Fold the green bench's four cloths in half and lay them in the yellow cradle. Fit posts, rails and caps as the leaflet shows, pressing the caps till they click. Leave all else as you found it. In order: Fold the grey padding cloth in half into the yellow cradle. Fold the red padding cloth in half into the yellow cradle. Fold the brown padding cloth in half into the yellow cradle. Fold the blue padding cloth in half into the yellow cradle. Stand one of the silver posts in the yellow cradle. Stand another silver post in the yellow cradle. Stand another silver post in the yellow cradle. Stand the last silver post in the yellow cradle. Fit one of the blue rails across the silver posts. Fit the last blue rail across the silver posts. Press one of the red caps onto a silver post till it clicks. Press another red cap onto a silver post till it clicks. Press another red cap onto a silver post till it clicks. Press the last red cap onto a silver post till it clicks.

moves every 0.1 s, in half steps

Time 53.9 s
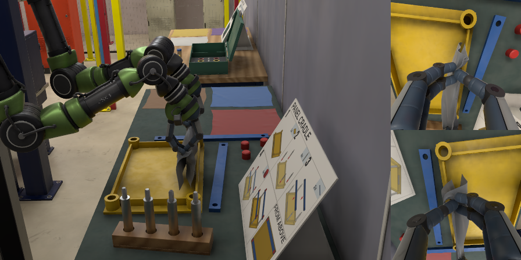C524 R486634520502600500400502503000t500495642i512507644m488506644e388605499 L488634566502600500600498497000t500506642i512492644m488496644e392606596

R482526499500500489500 L482528503500500489500
R473522498499500487500 L474522505501500487500
R465516500500500485500 L463518505501500487500
R456514499500500485500 L456512503500500485500
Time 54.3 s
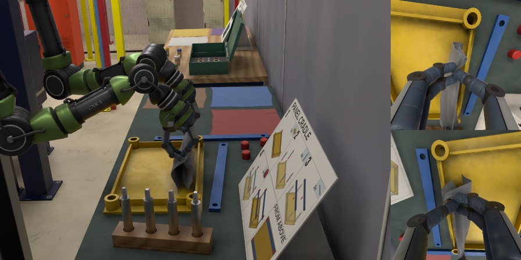C524 R483638520508600500400508503000t500495641i512507644m488506644e381607497 L485638566508600500600492497000t500506642i512492644m488496644e385607598

R452510499500500485500 L453512502500500485500
R450510499498500486500 L451510503500500485500
R452508501498500486500 L454508504500498485500
R452508501500500485500 L454508504500498485500
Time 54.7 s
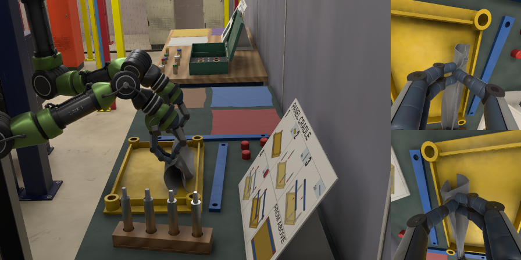C524 R476640520517599500401517503000t500495641i512507644m488506644e369608494 L477640566517599500599483497000t500506642i512492644m488496644e374608603

R454508500500500485500 L456508503498500486500
R456512499501500487500 L456510503499500487500
R459514500499500487500 L456514503499500487500
R459518500500500489500 L458518504500500489500
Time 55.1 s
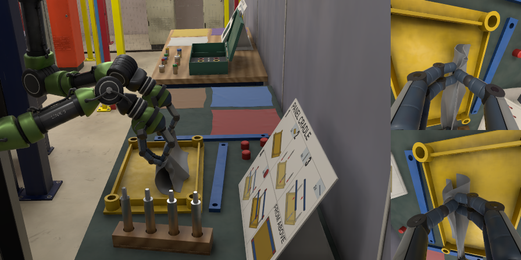C524 R469642520525597500403525503000t500495641i512507644m488506644e359608490 L470642567524597499597476498000t500506642i512492644m488496644e365607607

R461522499500500489500 L460524504500500489500
R461526501500500489500 L462528503500500489500
R463530500500500489500 L464530502500500489500i500515493
R465530500499500492500 L466530501501500491500
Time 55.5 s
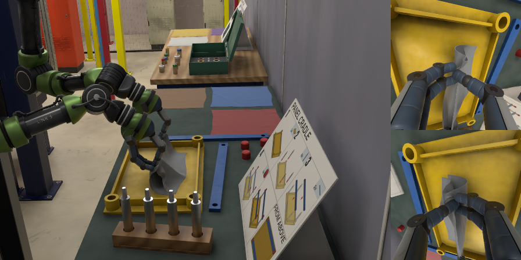C524 R463646520530595499405530503000t500496641i512507644m488506644e351606486 L465646567530595499595470498000t500502641i512492645m488497643e357606613

R468530501499500492500 L467530503501500491500t500486492
R468530501500500494500 L468532502i500515493m500511495
R468532502501500493500 L470532502500500494500m500512494
R472532501501500493500 L472532501500500494500t500508506i500497503m500497503
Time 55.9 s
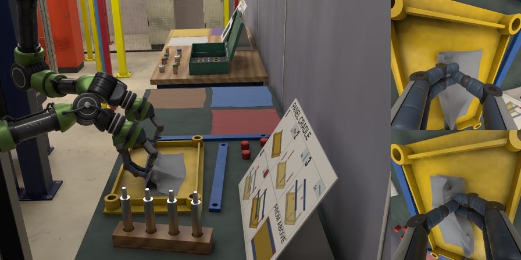C524 R458651520534594499406534503000t500496641i512507644m488506644e346605482 L459651568534594499594466498000t500500640i512497643m488497643e353605617

R480524500 L480522500t500506506i500499503m500498503
R489512500 Lm500499503
L496502500t500498499i500504499m500503499
Lt500486492i500512494m500512494
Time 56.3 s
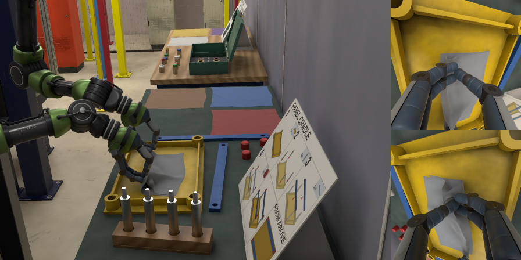C524 R456654521536593499407536503000t500496641i512507644m488506644e343604480 L457654567536593499593464498000t500505645i512495646m488495647e351604619

Lt500481489i500516492m500516492
R496504500 Lt500488494i500510495m500510495
R491510499 Lt500496499i500504499m500504499
R487516499 Lt500502501i500499500m500499500
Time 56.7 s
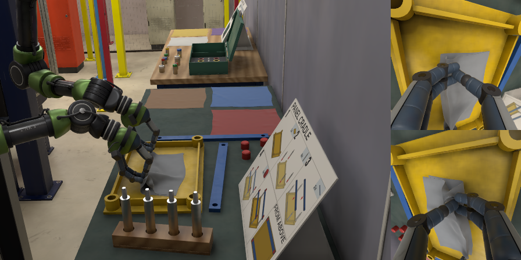C524 R455655521536593499407536503000t500496641i512507644m488506644e343604480 L457654568536593499593464498000t500502643i512497645m488497645e351604619

R484520498 Lt500502501i500499500m500499500
R484520498
R484522498498500501500
R487516499t500511494i500491496m500491496 Li500501500m500501500
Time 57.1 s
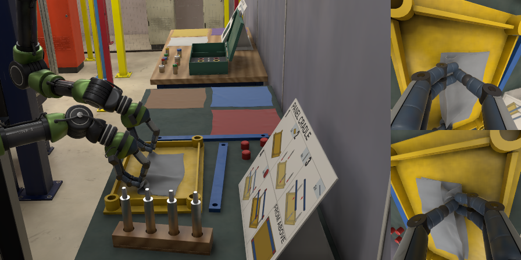C524 R453658520536593499407536503000t500496641i512507644m488506644e342603479 L457654568536593499593464498000t500504644i512496646m488496646e351604619

Rt500498500i500502500m500502500
Rt500485503i500512502m500513502
Rt500482504i500514503m500515503
Rt500484504i500513503m500514503
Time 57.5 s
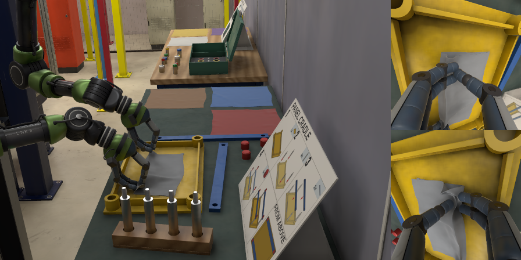C524 R452659520536593498407536503013t500485644i512515645m488515645e341603478 L457654568536593499593464498000t500504644i512496646m488496646e351604619

Rt500493502i500506501m500507501
hold
hold
hold
R500490500501500502500t500494500i500506500m500505500 L500492500501500502500t500501500
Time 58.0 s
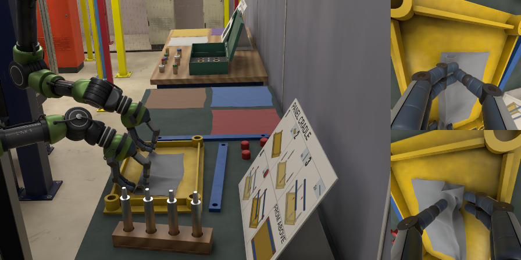C524 R452660520536593499407536503026t500478646i512521647m488522646e341603478 L457654568536593499593464498000t500504644i512496646m488496646e351604619

R501480502502500506500t500492500i500509500m500508500 L502484499500502506500t500509501i500492501m500492501
R503466501502502510500 L504474500500502511500t500519502i500485501m500485501
R505458502501502513500 L506468500499502513500t500519501i500480500m500480500
R510454502500502515500t500498500 L509464501501502517500t500519500i500480500m500480500
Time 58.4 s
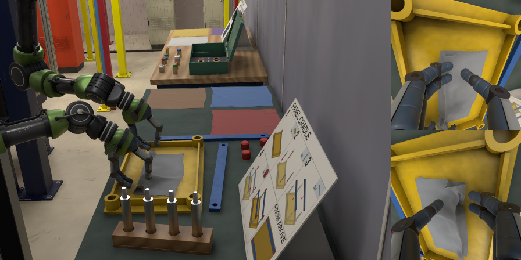C524 R452655520532595499405532504042t500470646i512529647m488529646e343604480 L458651568532595499595468497019t500520646i512484647m488484647e352604617

R514452503501500517500 L513464501500502520500
R520454502501500519500 L519466503500500520500
R524460501500500522500 L522470501500500522500t500502500
R531464502500500522500 L529474501500500522500
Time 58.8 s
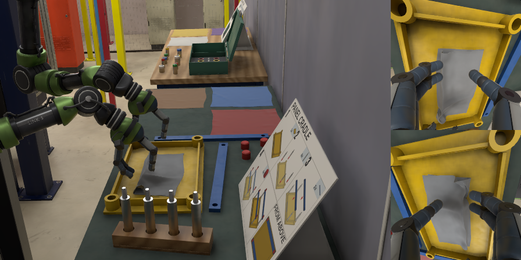C524 R455648521522598500402522504043t500469646i512530647m488529646e349606484 L460646568521598499598479497043t500531645i512470647m488470647e357606612

R538466502500502522500 L533474501502502521500
R546470502500502522500 L538478502502502521500
R552472500500502522500 L542480502501502519500
R555478501500500520500 L544484501500500520500
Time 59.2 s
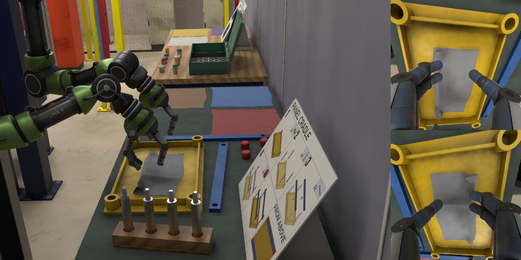C524 R462643521509600500401509505043t500469646i512530647m488529646e361608491 L466642568509600500600491495044t500531645i512470647m488470647e368608605

R555480501501500517500 L544488501501500517500
R546486500500500515500 L537492500500500515500
R535490500501500513500 L527494502500500511500
R519496499 L515496500
